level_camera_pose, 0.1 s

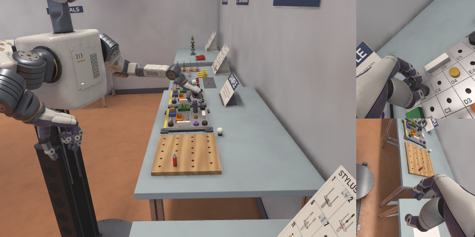R -319 335 621, 0 100 1, 55 -1 84, 39, tips 15 20 124, 24 74 126, 6 74 125, -10 40 66, -22 39 59. L 67 533 1453, 3 100 0, -100 3 4, 15, tips 19 -33 123, 24 -61 124, 5 -65 125, -10 -43 56, -22 -42 51. Base. Camera 589, -2 39 92, 100 5 0
R420584405500600501555499584039t500500500i500500500m500500500r500500500l500500500 L517633613503600500400503504015t500500500i500500500m500500500r500500500l500500500 B500500500

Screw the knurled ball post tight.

Ri499500500m500501500 L517633614503600500400503504016t500502500i500498500m501498500r500500499l501501501
